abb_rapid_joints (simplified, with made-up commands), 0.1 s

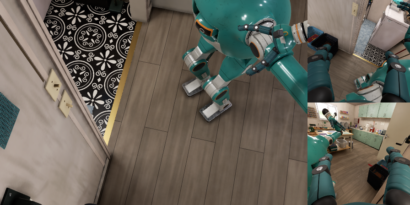R joints 69 56 18 97 -46 87 -128, 441 -204 1232, -6 100 -7, 98 7 16, 126, tips 0 -75 146, 12 74 147, -12 74 147. L joints 18 94 105 135 -45 101 -32, 206 272 1228, 74 -42 -53, -39 -91 18, 126, tips 0 75 145, 12 -74 147, -12 -74 147. Torso joints 402. Camera 755 631 2309, -18 -32 -93, -85 53 -2
T_ROB_R: MoveAbsJ [68.9,56.0,17.9,96.8,-46.1,87.5,-128.3], v10, fine, tool0;
T_ROB_R: g_MoveTo 126.1;
T_ROB_R: Set_thumb [0.0,-74.9,145.6];
T_ROB_R: Set_index [11.5,73.6,146.8];
T_ROB_R: Set_middle [-11.5,73.6,146.8];
T_ROB_L: MoveAbsJ [18.4,93.9,104.9,134.6,-44.8,100.8,-31.7], v10, fine, tool0;
T_ROB_L: g_MoveTo 126.1;
T_ROB_L: Set_thumb [0.0,75.2,145.4];
T_ROB_L: Set_index [11.5,-74.1,146.5];
T_ROB_L: Set_middle [-11.5,-74.1,146.5];
Set_torso [402.2];

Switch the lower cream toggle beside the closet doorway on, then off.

T_ROB_R: MoveAbsJ [68.9,56.1,17.9,96.8,-46.1,87.5,-128.2], v20, fine, tool0;
T_ROB_L: MoveAbsJ [26.7,94.4,98.5,134.4,-44.6,102.7,-29.8], v400, fine, tool0;
